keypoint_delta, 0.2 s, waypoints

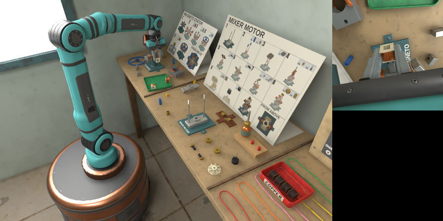R -104 705 1410, 0 100 0, -91 0 -41, 25. Camera 802, -4 63 78, 100 7 0

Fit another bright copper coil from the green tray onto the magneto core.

R493500514477500491523501512
